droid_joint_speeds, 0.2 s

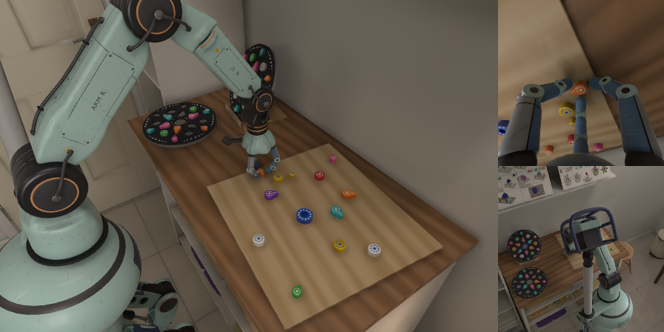R joints -3 31 106 -1 33 -24, 472 24 31, 3 0 -100, 89 46 3, 31, tips 0 -23 146, 20 12 147, -20 12 147. Torso joints 258. Base. Camera 66 -633 721, 37 66 -66, 85 -52 -5

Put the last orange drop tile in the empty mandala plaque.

[0.00, 0.02, 0.00, 0.00, -0.02, 0.00, 0.84, 0.000, 0.029, 0.001, -0.022, -0.010, -0.001, 0.019, -0.009, 0.003, 0.000, 0.000, 0.000, 0.00]
